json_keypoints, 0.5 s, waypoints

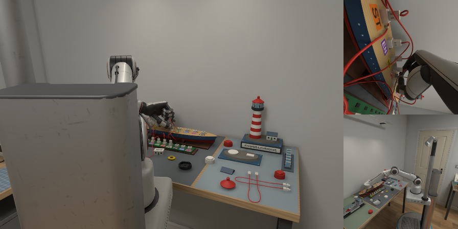R 791 -47 77, -21 -78 -59, 93 -35 14, 0, tips 22 54 154, 26 79 157, 9 64 88, -14 61 79, -31 59 72. Base. Camera -491 -192 534, 95 11 -29, 11 -99 -2
{"arm": {"points": [816.4, 46.5, 147.3, 782.0, -43.6, 75.2, 800.5, -50.6, 77.9], "thumb": [21.5, 53.6, 153.7], "index": [25.9, 79.0, 157.2], "middle": [9.0, 63.9, 88.4], "ring": [-14.0, 61.1, 79.4], "little": [-31.3, 59.1, 71.9]}, "base": [0.0, 0.0, 0.000]}

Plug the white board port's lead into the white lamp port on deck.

{"arm": {"points": [815.0, 41.9, 156.8, 777.2, -43.6, 80.4, 801.8, -52.7, 83.1], "thumb": [22.8, 46.3, 154.0], "index": [24.8, 87.0, 156.2], "middle": [9.0, 61.4, 96.4], "ring": [-14.0, 57.6, 83.9], "little": [-30.8, 57.1, 76.4]}, "base": [-0.1, -0.2, 0.000]}
